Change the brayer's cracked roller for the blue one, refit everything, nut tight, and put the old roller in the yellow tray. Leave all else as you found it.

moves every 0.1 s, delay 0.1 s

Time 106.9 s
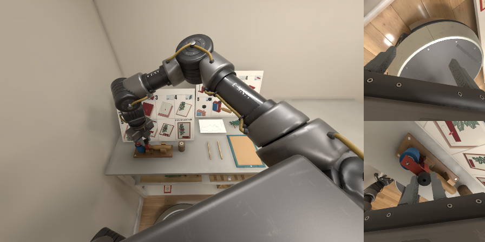C549 R455635330500600499575500566025e510542340 L437773222517597519569474567110e438647235 E478549

R500500501500560500500
R500500501500560500500e500499500
R500500501500560500500e500500500
R500500500501559500500e499497499
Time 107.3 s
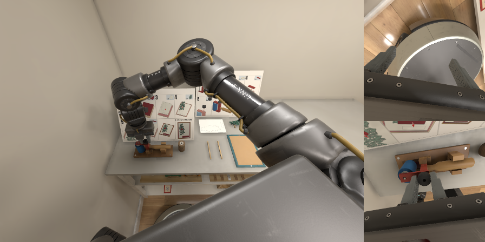C549 R455635330500600499599500489025e511542340 L437773222517597519569474567110e438647235 E478549

R500500500501559500500e500501500
R500500500500560500500e499498499
R500500501500561500500
R500500500500560500500e500499500
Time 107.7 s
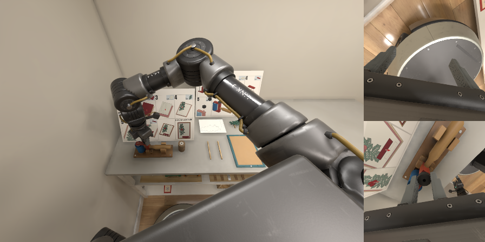C549 R455635330500600500559500419025e511542340 L437773222517597519569474567110e439647235 E478549

R500500500500560500500e500500500
R500500500501560500500e501496500
R500500500501560500500e501502501
R500500501500556501510
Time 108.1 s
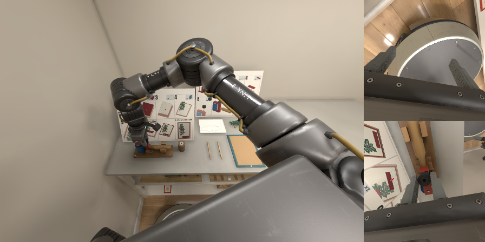C549 R455635330500600500479500402025e510542340 L437773222517597519569474567110e438647235 E478549

R500500501500537501509
R500500501500516500500
R500500499
hold
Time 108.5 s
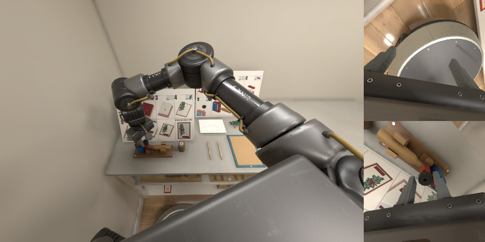C549 R455635330500600500439500420034e511545340 L437774222517597519569474567110e438647235 E478549

hold
hold
hold
hold
R500500500500477500500e499492498
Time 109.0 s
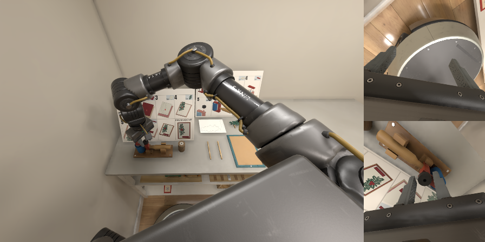C549 R455635330500600500440500420034e511545341 L437774222517597519569474567110e438647235 E478549

R500500500500453500500
R500499500500441500500
R501499500500441500500e498485496
R500500500500440500500
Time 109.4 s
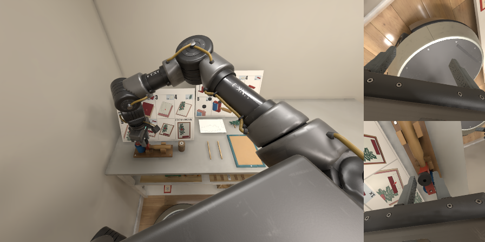C549 R455635330500600500508500400034e510539339 L437773222517597519569474567110e439647235 E478549

R500500500500441500500
R500500499500440500500e495484493
R500499500500440501500
R501499500500440500500
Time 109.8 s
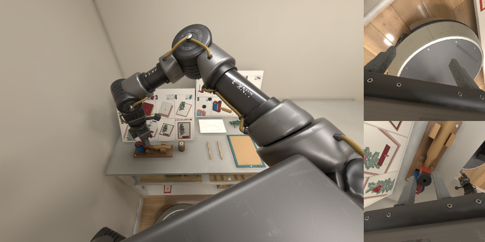C549 R455635330500600500579500439034e508533336 L437773222517597519569474567110e439647235 E478549

R500499500500440500500
R500500500500440500500e497492495
R500500500500440500500
R501500500500441500500e500497499
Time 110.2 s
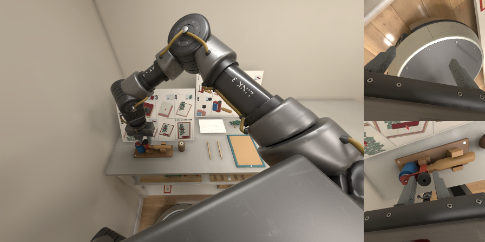C549 R455635330500600500598500518034e507529334 L437773222517597519569474567110e439647235 E478549

R500499500500441500500e500499500
R500500500500441500500e501501501
R500500500500440500500e501501501
R500500500500440500500
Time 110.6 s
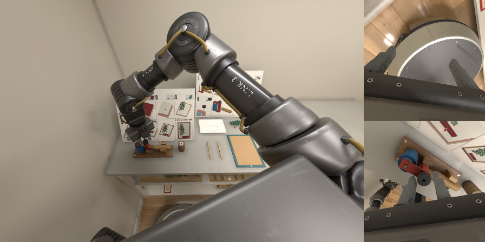C549 R455635330500600500553500585034e507529334 L437773222517597519569474567110e439647235 E478549

R500500500500440500500e501500501
R501499500500440500500e501500501
R501500500500440500500e502502502
R500500500500440500500e501499500
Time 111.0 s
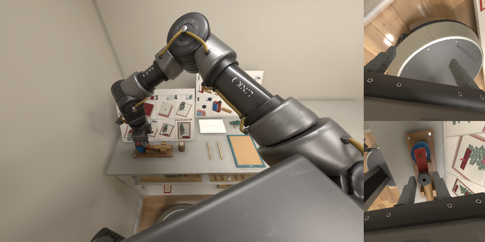C549 R456635330500600500472500596034e507529334 L437774222517597519569474567110e438647235 E478549

R500500500500444500486e500500500
R500499500500463500500
R500500500500488500500
R500500500500520500500
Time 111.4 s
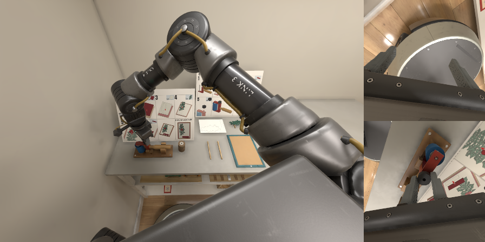C549 R456635330500600500428500569026e507529334 L437773222517597519569474567110e438647235 E478549

R500500500500545500500
R500500500500558500492
R500500500500560500500
R500500500500560500500
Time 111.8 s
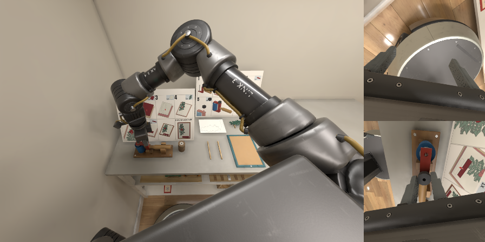C549 R456635330500600500490500599026e509535337 L437773222517597519569474567110e438647235 E478549

R500500500500560500500
R500500501500559500500
R500500501500559500500e504513505
R500500501501560500500
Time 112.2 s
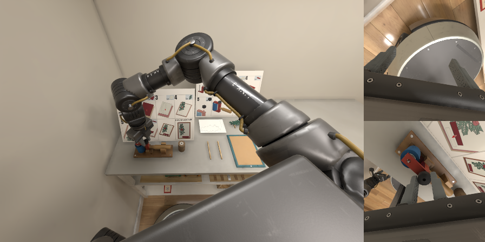C549 R456635330500600499567501574026e511541340 L437773222517597519569474567110e438647235 E478549

R500500501501560500500e502505502
R500500501501560500500e501503501
R501500501501560500500e499498499
R501500500500560500500e500500500
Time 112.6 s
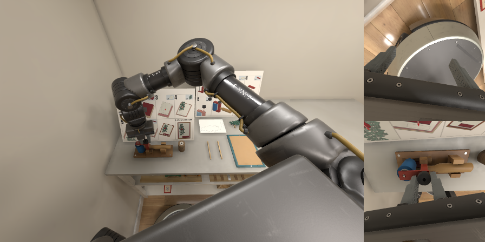C549 R455635330500600500600500500026e511543340 L437773222517597519569474567110e439647235 E478549

R501500500500560500500e499498499
R501501500500560500500e500500500
R500501500500560500500e500500500
R501501500500560501500e503501502
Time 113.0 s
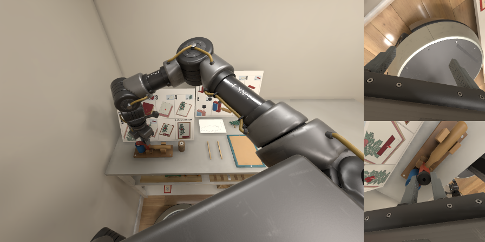C549 R455635330501600500567500426026e511542340 L438773222517597520569474567110e439647235 E478549

R501501500500560501500e502500501
R501501501500560500500e501502501
R501501501500560500500e500500500
R501501500500559500500e500500500
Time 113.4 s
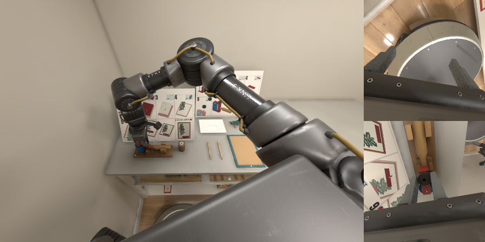C549 R455635330500600500489500401026e511543340 L438773222517597520569474567110e439647235 E478549

R501500500500555500510
R501500500500537500508
R501500500500516500500
hold
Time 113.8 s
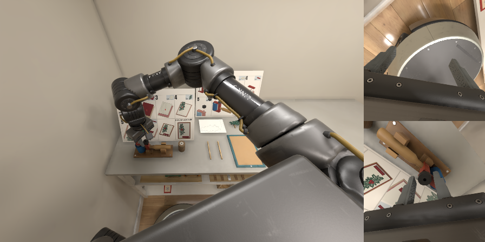C549 R456635330500600500440500420034e511544341 L437773222517597519569474567110e438647235 E478549

R500500499
hold
hold
hold
hold
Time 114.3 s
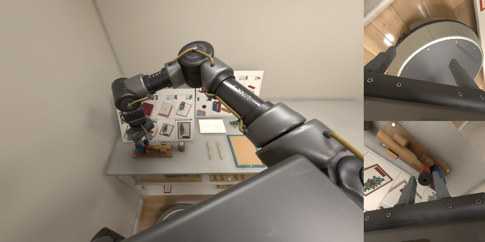C549 R456635330500600500440500420034e511544341 L437773222517597519569474567110e438647235 E478549

hold
R500500500500477500500
R500500500500453500500e497487496
R500500500500441500500
R500499500500440500500
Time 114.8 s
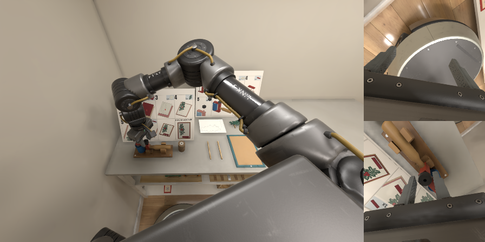C549 R456635330500600500476500403034e510540339 L437773222517597519569474567110e438647235 E478549

R500499500500440500500
R500500500500440500500e495484493
R500500500500440500500
R500499500500440500500
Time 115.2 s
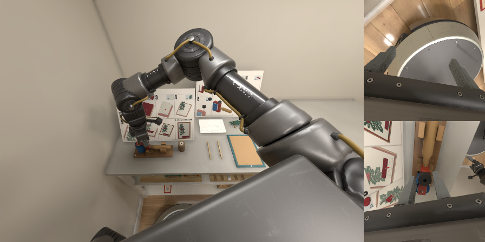C549 R455635330500600500556500417034e509534337 L437773222517597519569474567110e439647235 E478549

R500499500500441500500
R500500500500440500500e493485491
R500500500500440500500e496491495
R500500500500440501500
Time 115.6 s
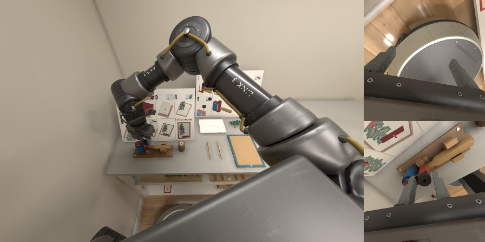C549 R455635330500600500599500487034e507530334 L437773222517597519569474567110e438647235 E478549

R500500499500441501500e501499500
R500500500500441500500e501502501
R500500500500440500500
R500500500500440500500e501501501
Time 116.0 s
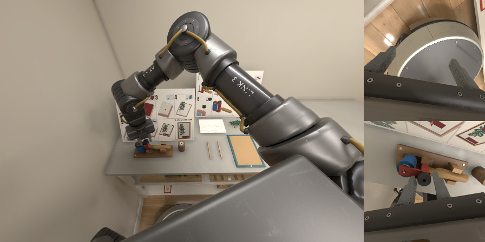C549 R455635330500600500577500564034e507529334 L437773222517597519569474567110e438647235 E478549

R500499500500440500500e500500500
R500500500500440500500e500502501
R500500501500440500500e500500500
R500500500500441500500e500500500
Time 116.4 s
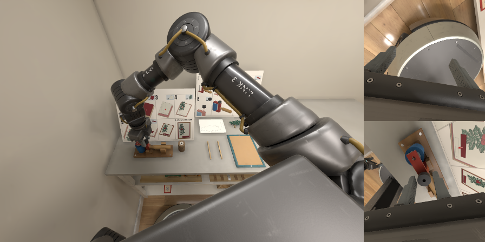C549 R455635330500600500503500600034e507530334 L437773222517597520569474567110e438647235 E478549

R500500500500441500500e501501501
R500499500500444500486
R500500499500462500500
R500500500500488500500
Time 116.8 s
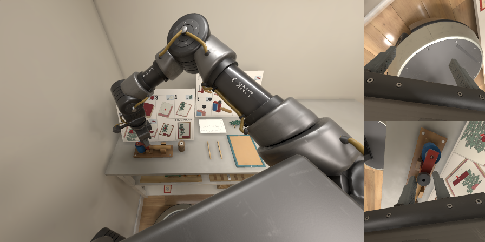C549 R455635330501600500432500573034e506529333 L437774222517597519569474567110e438647235 E478549

R500500500500520500500
R500500500500545500500
R500500500500557501500
R500500500500560501493
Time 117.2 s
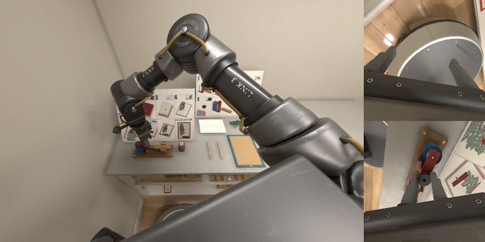C549 R455635330501600500459500591025e508532336 L437774222517597519569474567110e438647235 E478549

R500500500500560500500
R500501500500560500504
R500500500500560500500
R500500500500559500500
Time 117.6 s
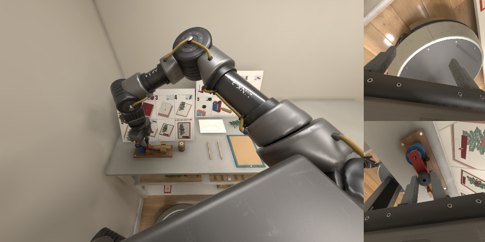C549 R455635330500600500541500591025e510539339 L437774222517597519569474567110e438647235 E478549

R500500500500559500500
R500500500500560500500e502506502
R500500500500560500500e500501500
R500501500501559500500e499498499
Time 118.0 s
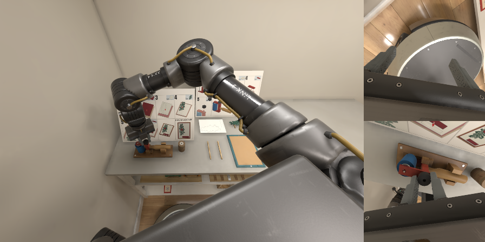C549 R455635330500600499595500530025e511542340 L437773222517597519569474567110e439647235 E478549

R500501500501559500500e501501501
R500501501500560501500e500500500
R500501501500560501500e501502501
R500501501500560500500e500500500
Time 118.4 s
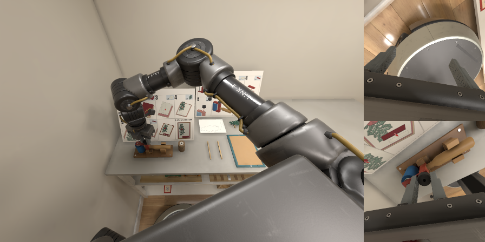C549 R455635330500600500587500450025e511542340 L437773222517597519569474567110e438647235 E478549

R500501501500560500500e500501500
R500501501500560500500e499499499
R500501500501559500500e500501500
R500501500501560500500e500500500
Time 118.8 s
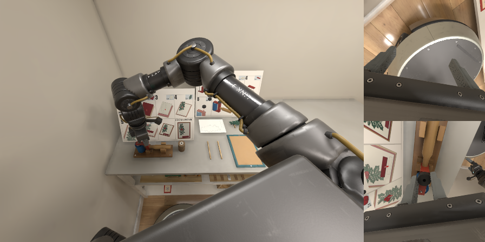C549 R455635330500600499521499402025e511542340 L437773222517597519569474567110e438647235 E478549

R500501501500560500500e500500500
R500501501500556500510
R500501501500537500509
R500501500500516500500
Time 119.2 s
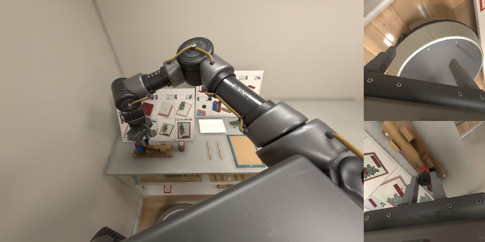C549 R455635330500600500445500416035e511544341 L437773222517597520569474567110e439647236 E478549

hold
R500499499
hold
hold
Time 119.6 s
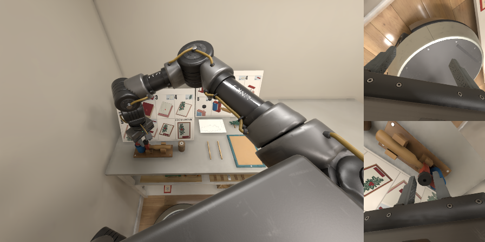C549 R455635330500600500440500420034e511544341 L437773222517597519569474567110e439647235 E478549

hold
hold
hold
R500500500500477500500
R500500500500454500500
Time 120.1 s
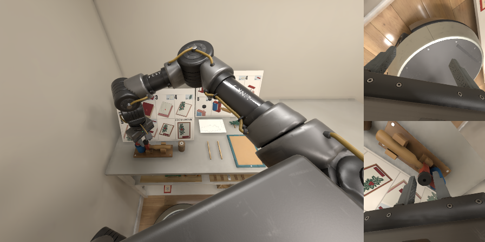C549 R455635330500600500448500414034e511543340 L437773222517597519569474567110e439647235 E478549

R500500500501441500500e496485495
R500500500500440500500
R500499500500440500500
R500499500500441500500e496484494
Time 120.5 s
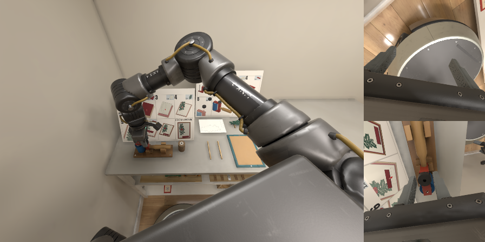C549 R455635330500600500528500404034e510538339 L437773222517597519569474567110e439647236 E478549

R500499500500440500500
R500499500500440500500
R500500499500440500500e495485492
R500500500500440500500
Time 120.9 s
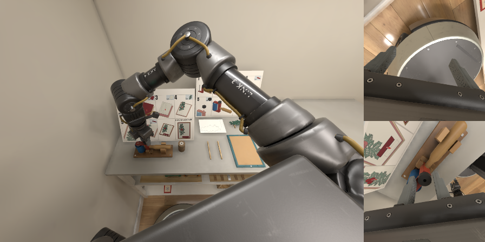C549 R455635330500600500590500457034e507532335 L437773222517597519569474567110e438647235 E478549

R500500500500441500500e498493496
R500499500500441501500e502499501
R500500500500441501500e501500501
R501500501500440500500e501501501
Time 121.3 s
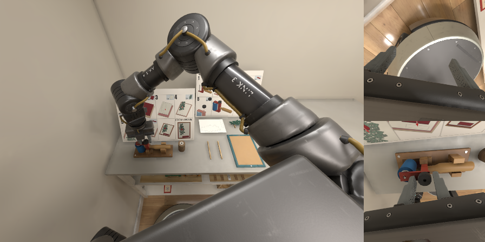C549 R455635330500600500593500537034e507530334 L437773222517597519569474567110e439647235 E478549

R501500500500440500500
R500499499500441500500e500499500
R500499500500440500500e499498499
R500500500500440500500e500500500
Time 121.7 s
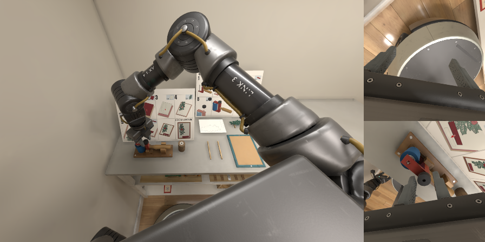C549 R455635330500600500535500594034e507530334 L437773222517597519569474567110e438647235 E478549

R500500500500440500500e500501500
R500500500500440500500e500500500
R500500500500440500500e501501501
R500500500500444500486
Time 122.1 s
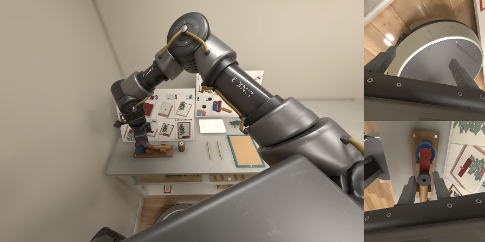C549 R455635330500600500453500588034e507530334 L437773222517597519569474567110e439647235 E478549

R500500500500463500500
R500499500500488500500
R500500500500517500500
R500500500500538500500
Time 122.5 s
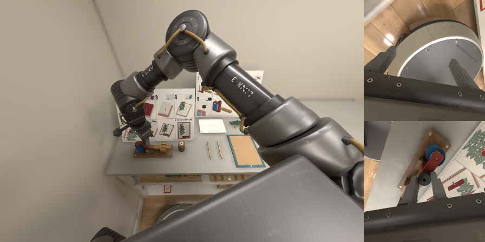C549 R455635330500600500434500575026e506529334 L437773222517597519569474567110e439647235 E478549

R500500500500549500492
R500500500500552500500
R500500500500552501500
R500500500500552501500
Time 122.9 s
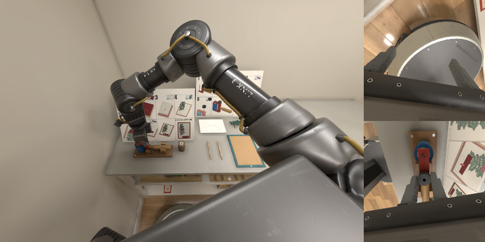C549 R455635330500600500499500600026e509535337 L437773222517597519569474567110e439647235 E478549

R500500500500551500500
R500500500500552500500
R500500500500552500500
R500500500500552500500
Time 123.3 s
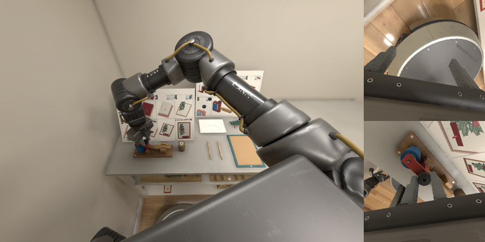C549 R455635330500600500565500576026e510540339 L437773222517597519569474567110e439647235 E478549

R500500500500551500500e502509503
R500500500500548500500e500500500
R500500500500532500500
hold
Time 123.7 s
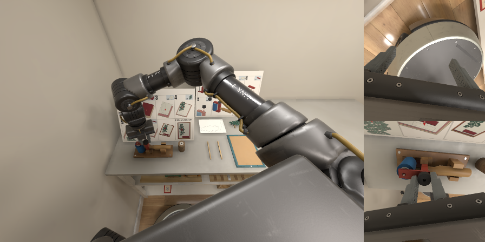C549 R455635330500600500597500524026e511542340 L437773222517597519569474567110e438647235 E478549

hold
hold
R500500500500508500490
R500500500501516500500
R500500500500520500500e501502501
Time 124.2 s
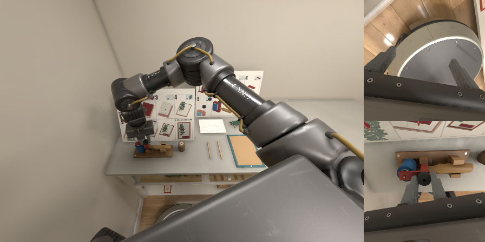C549 R455635330500600500599500515026e511543340 L437773222517597519569474567110e438647235 E478549

R500500501500520500500
R500500501500521500500e502499501
R500500500501521500500e500495499
R500500500501521500500
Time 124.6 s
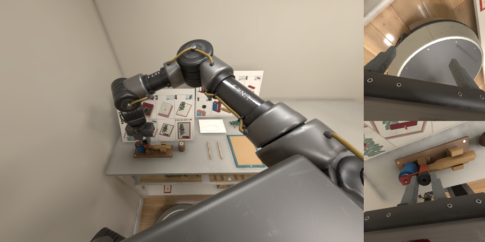C549 R455635330500600499599500487026e511542340 L437773222517597519569474567110e439647235 E478549

R500500500501520501500
R500500501500520501500
R500500501500520501500e501502501
R500500500500516501500
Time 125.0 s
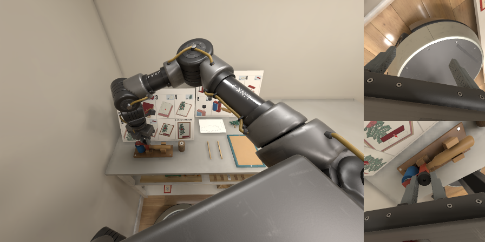C549 R455635330500600500592500460026e511543340 L437773222517597519569474567110e439647235 E478549

R500500500500511500500e500494499
R500500500500508500500
R500500500500507500500e500494499
R500500500500507500500
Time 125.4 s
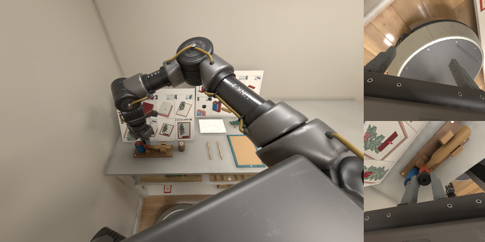C549 R455635330500600500585500447026e511541340 L437773222517597519569474567110e439647235 E478549

R500500500500507500500
R500500500500508500500
R500500500500508500500
R500500500500508500500
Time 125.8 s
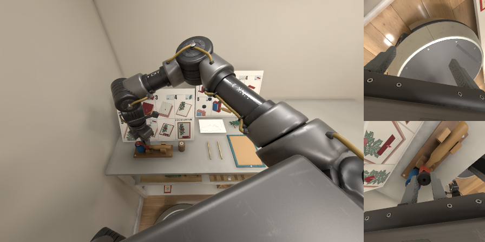C549 R455635330500600500579500439026e510542340 L437773222517597519569474567110e439647235 E478549

R500500500500507500500
R500500500500507501500
R500500500500509501500
R500500500500513500500
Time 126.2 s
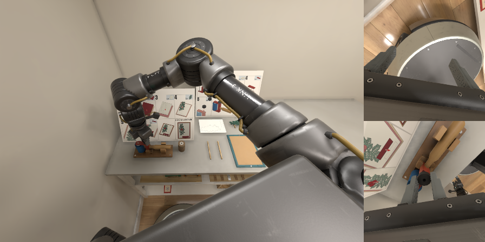C549 R455635330500600500574500432025e511543340 L437773222517597519569474567110e439647235 E478549

R500500500500517500500
R500500500500515500500e500499500
R500500500500494500500e499498499
hold
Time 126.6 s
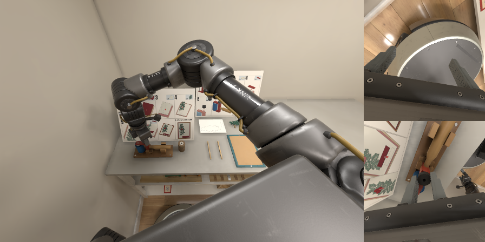C549 R455636330500600500561500421025e511543340 L437773222517597520569474567110e438647235 E478549

hold
hold
hold
R500500500500499500515
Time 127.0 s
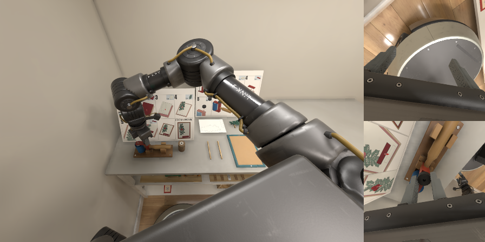C549 R455635330500600499568500426025e511543340 L437773222517597519569474567110e439647235 E478549

hold
hold
hold
hold
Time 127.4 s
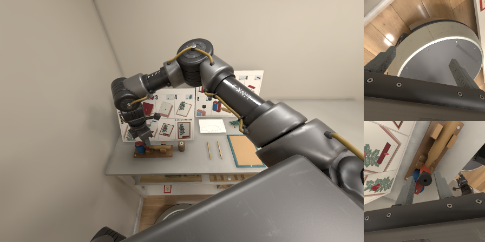C549 R455635330500600499568500427040e511543340 L437773222517597519569474567110e439647235 E478549

hold
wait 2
R500499500500488500500
R500499500500467500500
R500498500500451500500
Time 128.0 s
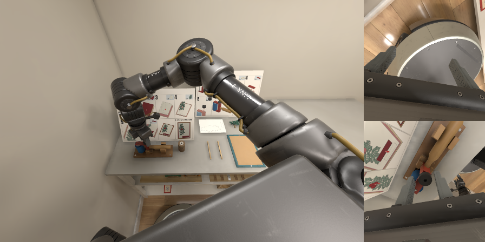C549 R455635330500600499581499442040e510542340 L437773222517597519569474567110e439647235 E478549

R500498500500445500500
R501498500500443500500
R500498500500444500500e495483493
R500498500500443501500
